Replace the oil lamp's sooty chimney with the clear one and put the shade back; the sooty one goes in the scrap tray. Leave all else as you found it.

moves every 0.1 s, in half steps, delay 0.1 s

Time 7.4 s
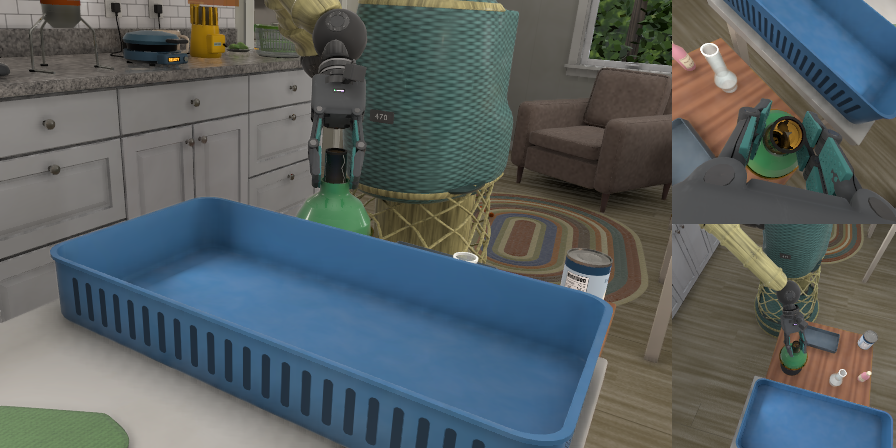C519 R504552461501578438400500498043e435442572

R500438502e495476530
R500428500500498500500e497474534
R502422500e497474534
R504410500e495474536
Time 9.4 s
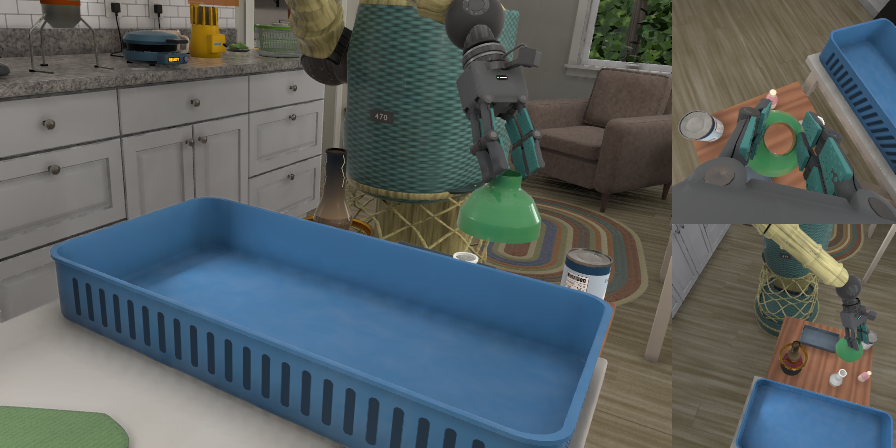C519 R566546449520578441405500468043e470444552

R562590489
R546586491e555542461
R530578495e539540467
R514558498e523530479
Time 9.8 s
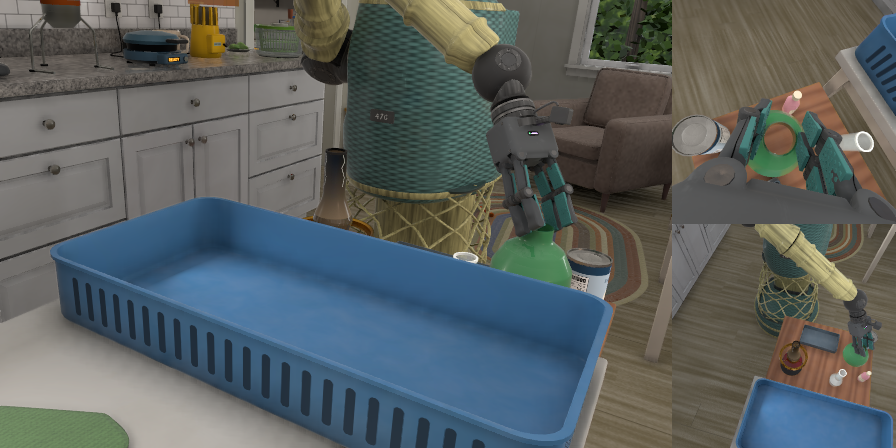C519 R578564446522579442407500464043e483454541

R506538502500498500500
R500516502
hold
hold
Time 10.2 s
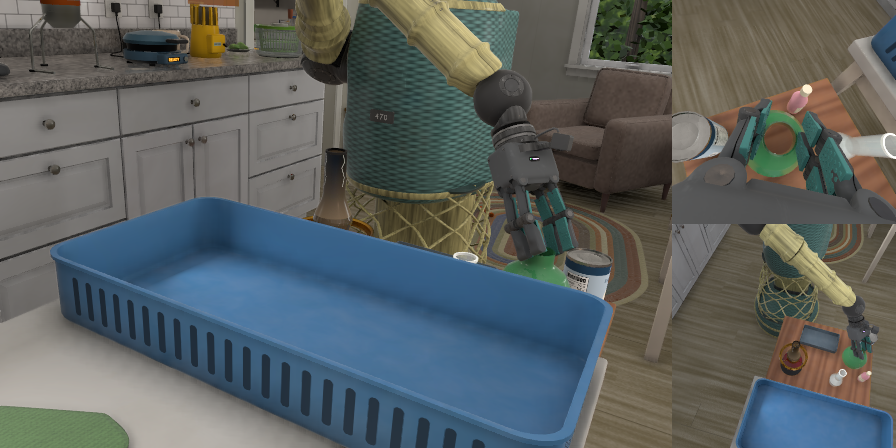C519 R579571446523579442407500463043e486458538

hold
R500510500
R500522500e500514492
R498536500e484538480
R498542500e473554473
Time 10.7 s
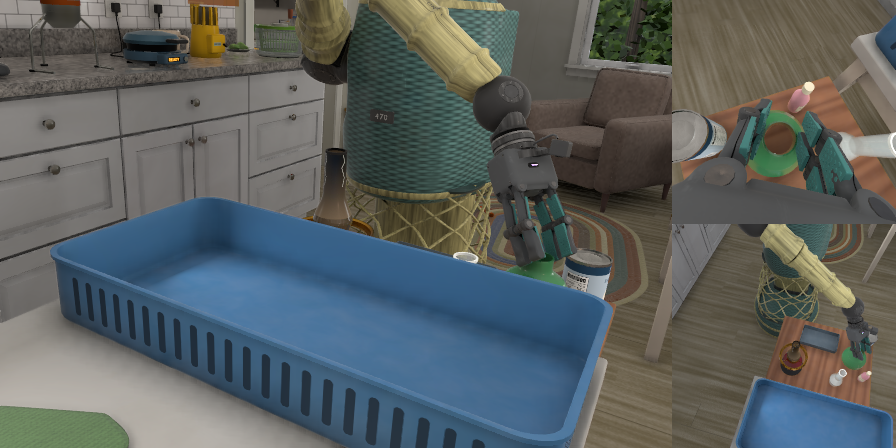C519 R579574446523579442407500463043e486460537

R498536498e480544480
R500526500e492526488
R500516502
R500510500
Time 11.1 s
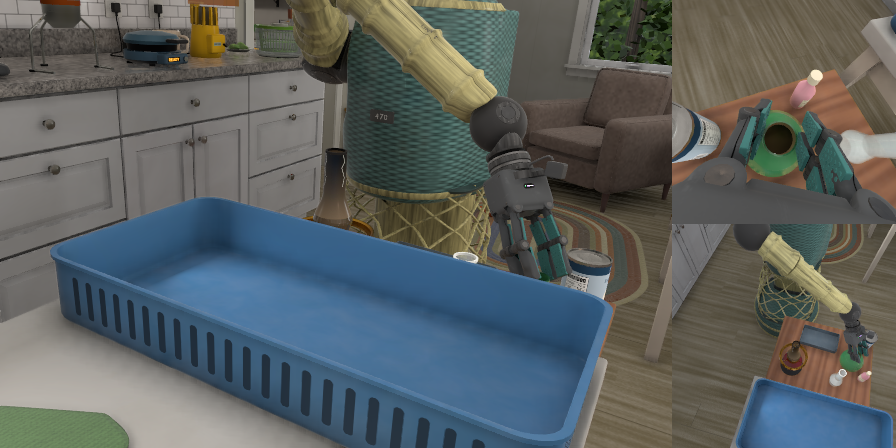C519 R579582446523579443407500463043e482468533

R500506500
hold
hold
R500500500
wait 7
R500500500500500500516
hold
